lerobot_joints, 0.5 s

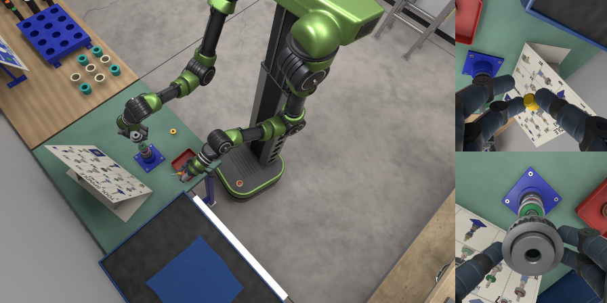R joints -20 21 91 -30 -84 -135, 619 -86 1107, 0 0 -100, -87 50 0, 46, tips 0 -32 145, 12 32 147, -12 31 146. L joints -4 -14 126 -18 -52 -126, 525 183 1131, 51 -27 -82, 75 61 26, 12, tips 0 12 146, 12 -24 147, -12 -11 147. Torso joints 832. Base. Camera 592 595 2257, -23 -33 -92, -86 51 3
{"right_j1.pos": -19.7, "right_j2.pos": 21.4, "right_j3.pos": 90.6, "right_j4.pos": -29.6, "right_j5.pos": -83.9, "right_j6.pos": -134.8, "right_grip.pos": 37, "right_thumb_x.pos": 0.0, "right_thumb_y.pos": -31.7, "right_thumb_z.pos": 144.8, "right_index_x.pos": 11.5, "right_index_y.pos": 32.4, "right_index_z.pos": 146.6, "right_middle_x.pos": -11.5, "right_middle_y.pos": 31.4, "right_middle_z.pos": 146.0, "left_j1.pos": -4.3, "left_j2.pos": -14.1, "left_j3.pos": 126.4, "left_j4.pos": -18.2, "left_j5.pos": -51.9, "left_j6.pos": -125.7, "left_grip.pos": 10, "left_thumb_x.pos": 0.0, "left_thumb_y.pos": 12.0, "left_thumb_z.pos": 145.8, "left_index_x.pos": 11.5, "left_index_y.pos": -23.7, "left_index_z.pos": 146.6, "left_middle_x.pos": -11.5, "left_middle_y.pos": -11.1, "left_middle_z.pos": 147.5, "t1.pos": 831.8, "forward.pos": 0.0, "left.pos": 0.0, "turn_left.pos": 0.0}

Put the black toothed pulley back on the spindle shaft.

{"right_j1.pos": -19.6, "right_j2.pos": 20.8, "right_j3.pos": 88.7, "right_j4.pos": -29.6, "right_j5.pos": -81.6, "right_j6.pos": -133.6, "right_grip.pos": 25, "right_thumb_x.pos": 0.0, "right_thumb_y.pos": -19.0, "right_thumb_z.pos": 141.9, "right_index_x.pos": 11.5, "right_index_y.pos": 21.6, "right_index_z.pos": 144.6, "right_middle_x.pos": -11.5, "right_middle_y.pos": 20.8, "right_middle_z.pos": 144.0, "left_j1.pos": -4.3, "left_j2.pos": -14.1, "left_j3.pos": 126.4, "left_j4.pos": -18.2, "left_j5.pos": -51.9, "left_j6.pos": -125.7, "left_grip.pos": 0, "left_thumb_x.pos": 0.0, "left_thumb_y.pos": 4.4, "left_thumb_z.pos": 142.9, "left_index_x.pos": 11.5, "left_index_y.pos": -24.4, "left_index_z.pos": 147.1, "left_middle_x.pos": -11.5, "left_middle_y.pos": 0.5, "left_middle_z.pos": 143.1, "t1.pos": 831.9, "forward.pos": 0.0, "left.pos": 0.0, "turn_left.pos": 0.0}
